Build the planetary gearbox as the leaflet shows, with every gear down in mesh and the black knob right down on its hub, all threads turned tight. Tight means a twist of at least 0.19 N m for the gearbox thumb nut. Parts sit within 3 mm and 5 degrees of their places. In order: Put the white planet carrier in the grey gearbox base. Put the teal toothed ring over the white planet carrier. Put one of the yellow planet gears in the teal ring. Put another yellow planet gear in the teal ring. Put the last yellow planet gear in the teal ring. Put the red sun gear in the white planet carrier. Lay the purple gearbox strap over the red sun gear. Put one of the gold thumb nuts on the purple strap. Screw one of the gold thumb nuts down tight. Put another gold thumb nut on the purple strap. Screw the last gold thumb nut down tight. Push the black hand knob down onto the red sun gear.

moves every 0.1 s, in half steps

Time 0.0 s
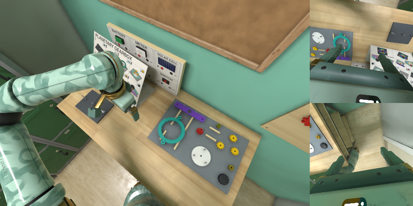C564 R628630189500600500574500433110e602598125 L468618299499600500426499567110e399576280

hold
B500500495
B500501482
R500500498 L500498498 B499503465
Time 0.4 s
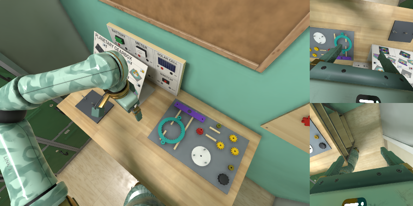C564 R628630184500600500572500430110e601598122 L472618299500600500428500569110e402576281

B499504450
R500498498 B499504439
B500504433
B499504431
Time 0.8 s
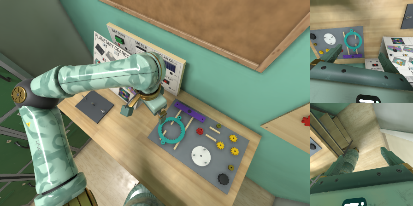C564 R628630155500600500558500418110e591598101 L495618297499600500442499581110e421576291

L500500500 B499504437
B499504447
B500503461
B500501478
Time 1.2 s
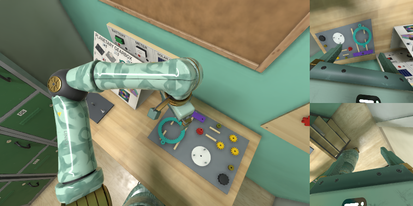C564 R624630135500600501547500412110e579598084 L511618293499600500453499588110e440576298

hold
hold
hold
hold
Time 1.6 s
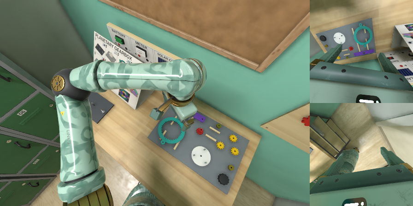C564 R624630133500600500545500411110e578598082 L513618292500600500454499589110e442576298

hold
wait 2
E503499
E522491
E551479
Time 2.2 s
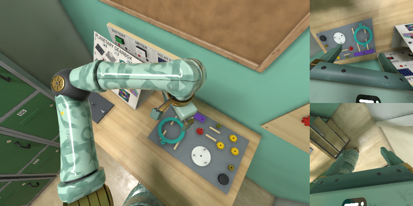C564 R624630133500600500546500411110e578598082 L513618292500600500454499589110e442576298

E579467
E592461
E582465
E554477
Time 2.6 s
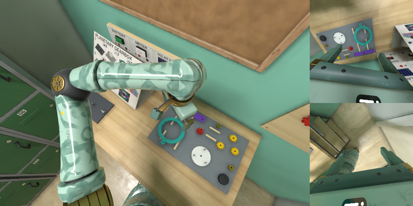C564 R624630133500600500546500411110e578598082 L513618292500600500454499589110e442576298

hold
hold
hold
hold
